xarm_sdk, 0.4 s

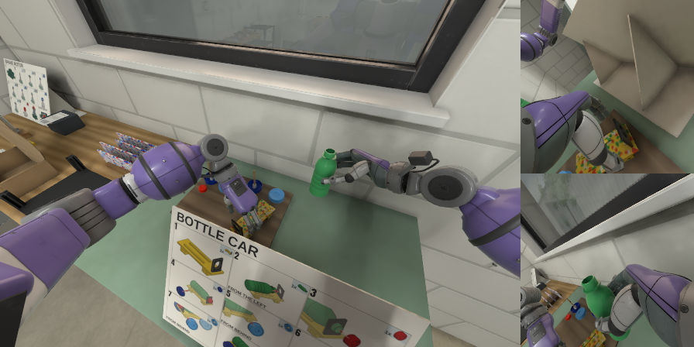R 501 -52 230, -14 85 -51, 99 14 -3, 40, tips 16 20 124, 21 75 125, 4 76 125, -12 72 121. L 407 147 80, 0 0 -100, 47 88 0, 75, tips 15 -2 124, 24 -92 125, 6 -92 126, -10 -40 66. Base. Camera 132 20 566, 69 18 -71, 25 -97 0
right.set_servo_cartesian([501.2, -52.5, 229.6, -176.3, -59.5, 94.9])
right.set_gripper_position(358)
right.move_thumb(15.6, 19.7, 124.1)
right.move_index(21.4, 74.7, 125.3)
right.move_middle(4.1, 75.5, 125.2)
right.move_ring(-12.2, 72.4, 121.0)
left.set_servo_cartesian([407.3, 146.7, 80.3, -179.9, 0.1, 151.8])
left.set_gripper_position(668)
left.move_thumb(15.1, -1.5, 124.4)
left.move_index(23.7, -92.1, 125.3)
left.move_middle(6.4, -92.0, 125.6)
left.move_ring(-10.0, -40.2, 65.6)
base.move(0.0, 0.0, 0.0)

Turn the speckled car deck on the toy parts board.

right.set_servo_cartesian([501.2, -52.2, 229.8, -176.4, -59.5, 94.9])
right.set_gripper_position(230)
right.move_thumb(17.0, 57.7, 110.1)
right.move_index(20.5, 51.8, 119.3)
right.move_middle(4.8, 60.7, 121.0)
right.move_ring(-12.4, 67.6, 120.2)
left.set_servo_cartesian([406.4, 146.4, 29.7, -179.9, 0.0, 151.8])
left.move_thumb(15.2, -1.6, 124.4)
left.move_index(23.7, -92.2, 125.2)
left.move_middle(6.4, -92.2, 125.6)
left.move_ring(-10.0, -40.2, 65.7)
base.move(0.0, -0.1, 0.0)
